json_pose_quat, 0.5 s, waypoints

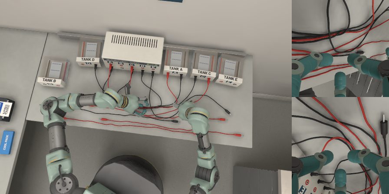R 605 -21 106, 24 34 -91, -91 41 -9, 25, tips 0 -20 147, 18 10 147, -18 11 147. L 511 145 106, 32 -52 -79, 82 -27 51, 25, tips 0 20 147, 18 -10 146, -18 -11 147. Base. Camera 310 14 1242, 22 13 -97, 50 -86 0
{"right": {"position": [0.605, -0.021, 0.106], "rotation": [0.198, -0.536, 0.817, 0.077], "gripper": 0.025, "thumb": [0.000, -0.020, 0.147], "index": [0.018, 0.010, 0.147], "middle": [-0.018, 0.011, 0.147]}, "left": {"position": [0.511, 0.145, 0.106], "rotation": [0.322, 0.798, 0.509, -0.004], "gripper": 0.025, "thumb": [0.000, 0.020, 0.147], "index": [0.018, -0.010, 0.146], "middle": [-0.018, -0.011, 0.147]}, "base": [0.000, 0.000, 0.000]}

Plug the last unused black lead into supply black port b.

{"right": {"position": [0.606, -0.021, 0.106], "rotation": [0.198, -0.536, 0.817, 0.076], "thumb": [0.000, -0.020, 0.146], "index": [0.019, 0.011, 0.147], "middle": [-0.019, 0.011, 0.147]}, "left": {"position": [0.512, 0.145, 0.106], "rotation": [0.322, 0.798, 0.510, -0.007], "index": [0.018, -0.010, 0.147], "middle": [-0.018, -0.010, 0.147]}, "base": [-0.016, 0.039, -0.212]}
